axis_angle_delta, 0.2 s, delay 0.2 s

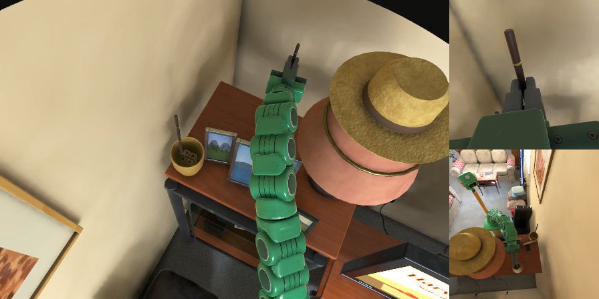R 482 -753 358, 16 -97 -19, -99 -16 1, 8. Camera 401 -91 1193, 14 -37 -92, -89 -45 4

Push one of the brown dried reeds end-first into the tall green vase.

position: 0.0 -1.1 -4.3; rotation: 0.98 0.17 0.04 2.0; gripper: 0.6
